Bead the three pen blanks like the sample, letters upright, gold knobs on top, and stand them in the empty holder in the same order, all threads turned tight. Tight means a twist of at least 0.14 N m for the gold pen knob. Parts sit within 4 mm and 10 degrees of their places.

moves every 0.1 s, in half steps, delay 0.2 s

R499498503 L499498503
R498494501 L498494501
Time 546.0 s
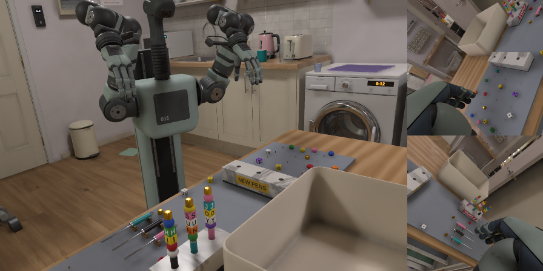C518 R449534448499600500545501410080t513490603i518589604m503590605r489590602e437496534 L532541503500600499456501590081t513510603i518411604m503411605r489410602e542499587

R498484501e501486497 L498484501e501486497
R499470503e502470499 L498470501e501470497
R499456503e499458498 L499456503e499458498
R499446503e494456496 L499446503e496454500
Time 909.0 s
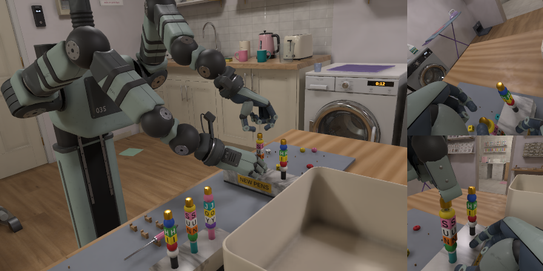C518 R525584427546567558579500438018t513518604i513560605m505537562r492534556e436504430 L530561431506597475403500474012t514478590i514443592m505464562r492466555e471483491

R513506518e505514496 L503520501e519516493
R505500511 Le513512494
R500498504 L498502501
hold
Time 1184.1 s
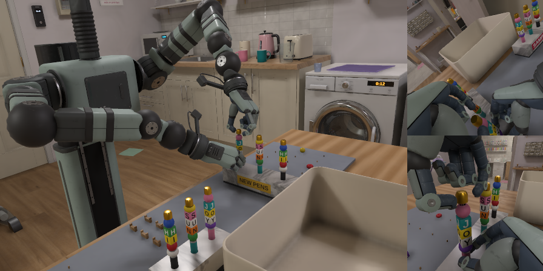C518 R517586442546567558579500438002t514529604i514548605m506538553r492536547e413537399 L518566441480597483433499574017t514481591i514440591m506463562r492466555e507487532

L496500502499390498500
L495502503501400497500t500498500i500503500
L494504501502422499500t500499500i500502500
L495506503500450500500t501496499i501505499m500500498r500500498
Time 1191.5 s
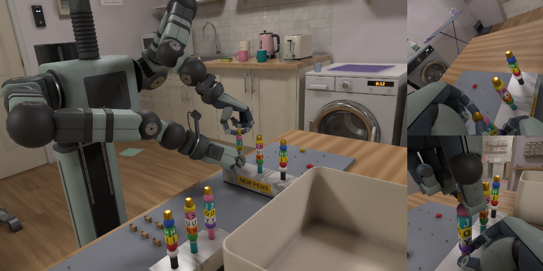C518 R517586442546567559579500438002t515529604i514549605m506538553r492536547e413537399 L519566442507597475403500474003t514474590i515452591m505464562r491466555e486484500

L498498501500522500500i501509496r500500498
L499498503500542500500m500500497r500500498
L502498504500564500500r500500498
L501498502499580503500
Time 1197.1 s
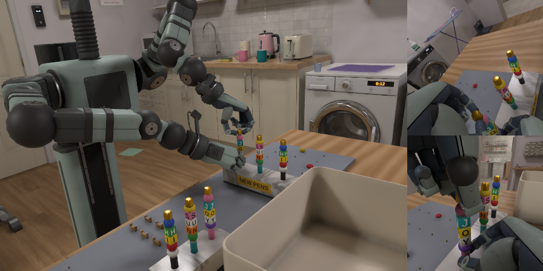C518 R517586442546567559579500438001t515529604i514548605m506538553r492536547e413537399 L519566442507596475403500474004t514473591i515450592m505464562r492466556e486484501

Rm499500503r500499502 Lt501493496i501507495m500500497
Lt501491496i501508495r500500497
Rt499504499i500496499r500499502 Lt501490496i501509496m500500497
Lm500500497r500500498
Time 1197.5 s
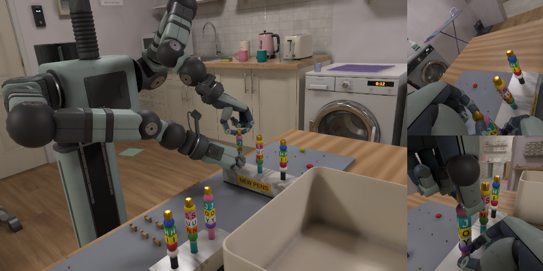C518 R517586442546567559579500438002t515528604i514549605m506538554r492536548e413537399 L519566442507597475403500474003t514473590i516452591m505464561r492466554e486484501

Rm500499501 L499496503500504500500t501494498i501506498r500500498
L501496502500522500500t501496499i501503499m500500497r500500498
L501496502500544500500r500500498
L501498502500564500500t501496498m500500497r500500498e549494565
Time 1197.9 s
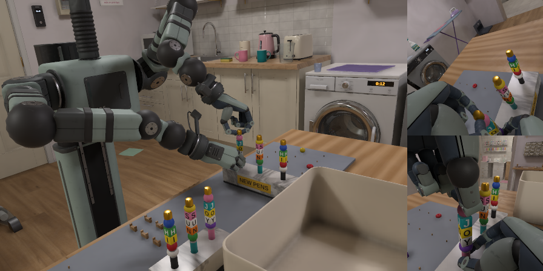C518 R517586442546567559579500438002t514528604i513549605m505537556r492535550e413537399 L519566442506597475403500475001t514472590i516453591m506463557r492466552e486483501

L501498502498580501500m500499498r500500498
L500498500498588501500i500504498r500499498
L500498500498590501500m500499499
L499498498500590500500t501494497i501505497r500499499
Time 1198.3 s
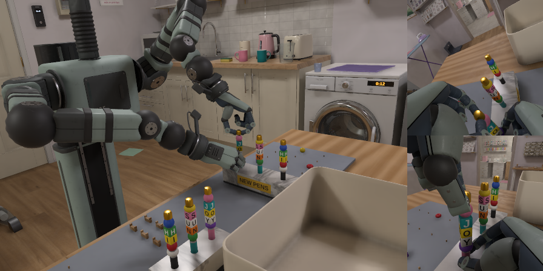C518 R516586442546567558579500438002t514528604i513549605m505537556r492535550e413537399 L519566442495597475402500519002t515473591i516453592m506463554r492466550e495482514

Rr500500501 L498498496500590500500t500495498i501504498r500499499
L496496497498590501500t500494497i501505497
Rt500505499i501495499 L497496499498590501500t500495498i500504498r500499499
Rt500506498i501494498r500500499 L497498499500590500500t500496498
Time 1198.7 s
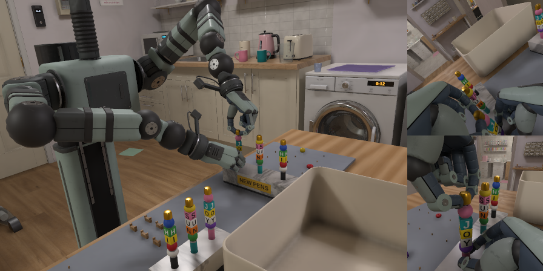C518 R516586442546567558579500438002t514528604i513549605m505537556r492535550e413537399 L519566441481597483433500575003t515473591i516453592m506462553r492465548e506487531

Rt501507498i501494498m500501499r500501498 L496498497500588500500
Rt501509497i501493497m500501498 L495498498498574501500
Rt501510497i501492497r500501498 L496500500500556500500t500497498i500503498
Rt500509498i501494498m500500498 L496498502500532500500t500499500i500501500
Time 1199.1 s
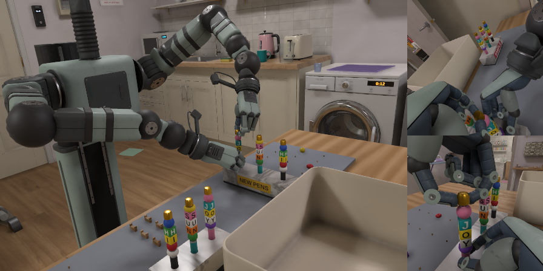C518 R517586442546567558579500438002t514528604i514548605m505537556r492535550e413537399 L518566441474597498493500600003t514473591i515453592m506462553r492464547e511493531

Rt500505499i501497499 L496498500t500501500i500499500
Ri500498499m500500501r500500501
Rr500499502 Lt500501500i500499500
Rt500504499m500500502 Li500499500
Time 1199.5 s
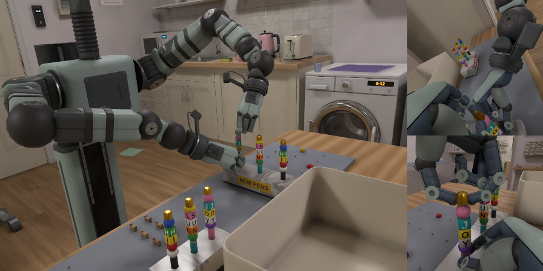C518 R517586442546567558579500438002t514528605i514548605m505537554r492536548e413537399 L518566441475597504520501598004t514474591i515452592m506462553r492464547e512496527

Lt500503500i500497500
Lt500507499i499491499m500501503r500501502
Lt499509499i498489499m500501506r500501504
Lt500506500m500501506r500501504
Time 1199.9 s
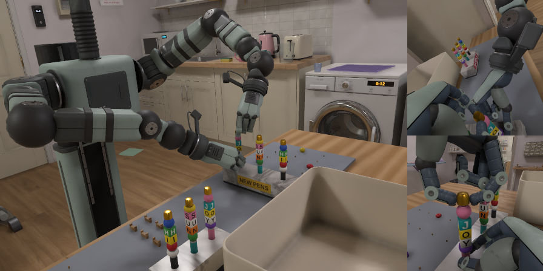C518 R517586442546567558579500438002t514528605i513549605m505537556r492535550e413537399 L518566441475597504519500598006t514475591i515450592m506462553r492464547e512496526

Lt500501500i500496500m500500505r500501505
Li500499500m500500504r500501504
Lt500498500r500501504
hold
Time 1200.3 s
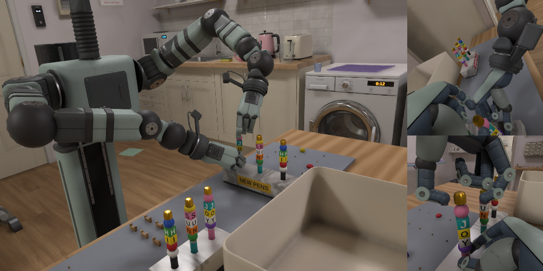C518 R517586442546567558579500438002t514528605i513549605m505537556r492535550e413537399 L518566441475597505519500598019t514483590i514440591m506464559r492465551e512496526

L499496503500496500500
L499496503500478500500
L499494503500454500500
L497494504502424499500e497484535
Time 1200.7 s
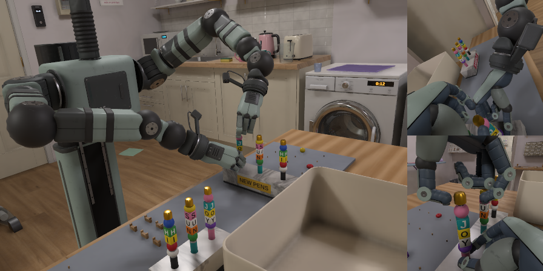C518 R517586442546567559579500438002t514528605i513549605m505537556r492535550e413537399 L518566441475597504518500598017t514481590i514440591m506463562r492466555e512496527

L497496504502402499500
L498498505501394497500
L500498504501392497500
L499498503499390498500
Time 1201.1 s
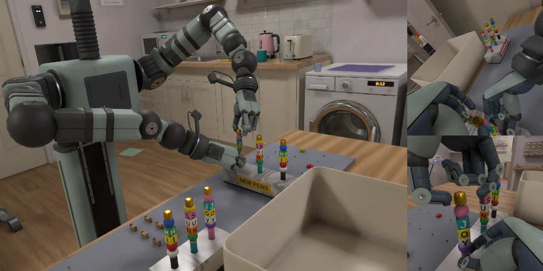C518 R517586442546567558579500438002t514528605i513549605m505537556r492535550e413537399 L518566442475596492467499595017t514481590i514440591m506463562r492466555e510492534

L496498502499390498500
L496500502501390497500
L496500502501392497500t500499500i500501500
L495502503502410499500t499500500
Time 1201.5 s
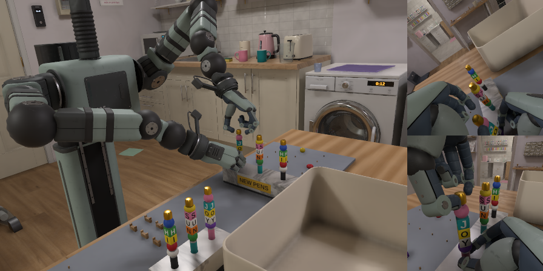C518 R517586442546567558579500438002t514528605i513549605m505537556r492535550e413537399 L519565442488596476410499543017t514481590i514440591m506463562r492466555e500483522

L495506503500434500500t500497499i500503499r500500499
L496504502500464500500t500499500i500501500r500500501
Lr500500501
Lt500496499i500504499m500500499r500500499
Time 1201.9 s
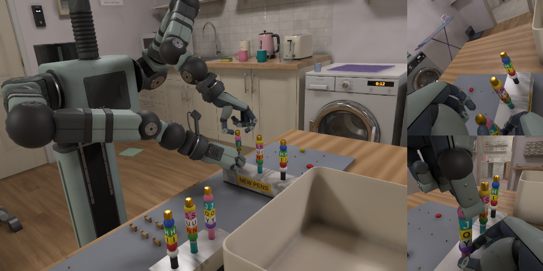C518 R516586442546567559579500438002t514528605i513549605m505537556r492535550e413537399 L519566442505596474402500479015t514480590i514441591m506463562r492466555e487483502

Lt500500501i500501500m500500501r500500499
Lt500499500i500502500m499500500
Lt501496499i501504499m500500499r500500499
Lt501500500i500500501m500500501r500500501
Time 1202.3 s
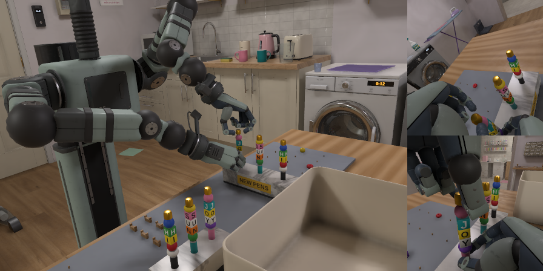C518 R517586442546567559579500438002t514528605i513549605m505537556r492535550e413537399 L519566442507597475403500474011t514477590i514444591m506463562r492466555e486484501

L500498504t500497500i500503501m500500501
L498498505t500497501i500503501m500500501
Li501505500
L499500503500502500500t500497500i501505500
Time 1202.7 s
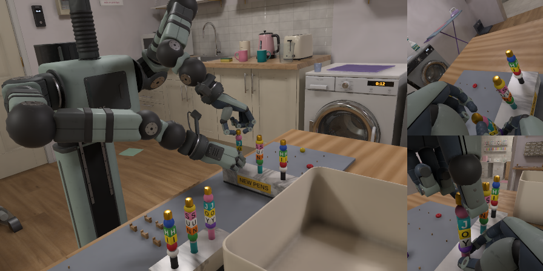C518 R516586442546567559579500438002t514528605i513549605m505537556r492535550e413537399 L519566442506597475403500474009t515476590i515445591m505464562r492466555e486484501

L499498503500520500500t500497500i500505500
L501498502500540500500t500499500i500505500
L501498502500564500500t500501499i500501499e548494563
L500498500498580501500t500497497i501504497m500500498r500500498
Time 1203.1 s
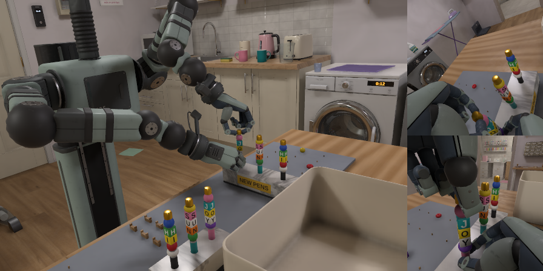C518 R517586442546567559579500438002t514528605i513549605m505537556r492535550e413537399 L518566442505597475402500480003t515473591i515450592m505464562r492466556e487483502

L500498500498586501500t501492495i502507495m500500497
L500498500498588501500t501491496i502508496r500500497
L499498498498590501500t501491496i502509496m500500497
L499498498500592500500i501509496m500500497r500500498
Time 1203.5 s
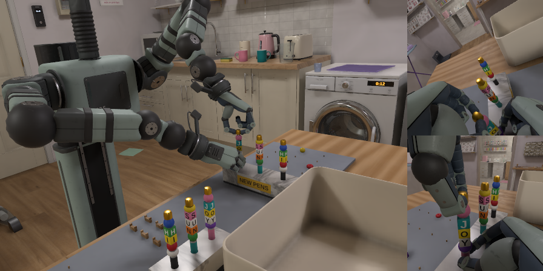C518 R517586442546567558579500438002t514528605i513549605m505537556r492535550e413537399 L518566442492597476406500533003t515473590i516452591m505464561r492466554e498482519

L499498498500592500500t501490496i500509495r500500498
L496498497498590501500m500500497r500500498
L496498497499590503500
L496498497500586500500m500500497r500500498
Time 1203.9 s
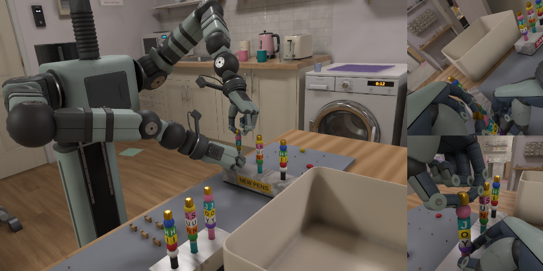C518 R517586442546567558579500438002t514528605i513549605m505537556r492535550e413537399 L518566442479597486445500584002t514473590i517452592m505464557r492466552e508489533

L496500497500576500500
L496500500500560500500t501492497i501508496
Rt500505498m500500501r500500501 L496500502500534500500t500497499i500503499m500500501
Ri500497500 L496500502500512500500t500501500i500499500r500500501
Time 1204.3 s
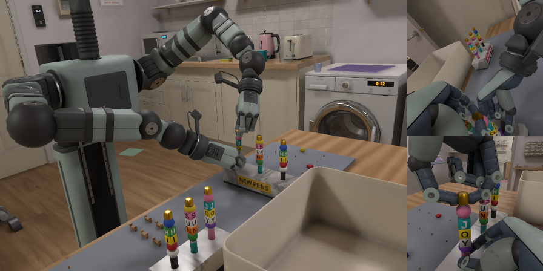C518 R517586442546567558579500438002t514528605i513549605m505537556r492535550e413537399 L518566441474597501504500600002t514473590i515452592m505463554r492466550e511494530

hold
Lt500501500i500499500
Rt501504499 Lt500501500i500499500
L498498501t500503500i500497500
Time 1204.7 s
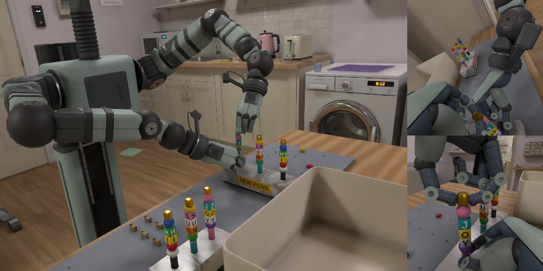C518 R516586442546567558579500438002t514528604i513549605m505537556r492535551e413537399 L518566442475597505520500598004t514474591i515451592m505464555r492466550e512496527

Lt499507499i499491499m500500502r500500502
Lt499509500i498490499m500500504r500500503
Lt500505500i499492500m500500505r500500504
Lt500501500m500500505r500500503
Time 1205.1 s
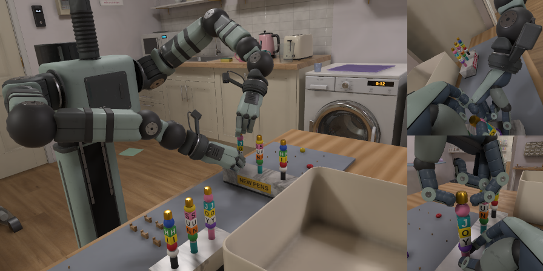C518 R517586442546567558579500438002t514529604i513549606m505537557r492535551e413537399 L518566442475597505520500598009t514477590i515448592m505464556r492466551e512496527

Li500499500r500500502
Lt500499500
Lr500500501
L498496501500498500500
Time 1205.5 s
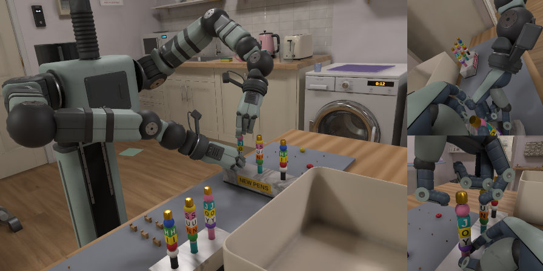C518 R517586442546567558579500438002t514529604i513549606m505537557r492535551e413537399 L518566442475597505519500598017t514481590i514440591m505464562r492466555e512496527

L499496503500480500500
L499494503500456500500
L497494504500426500500e498486537
L498496505500404500500
L498498505501394497500
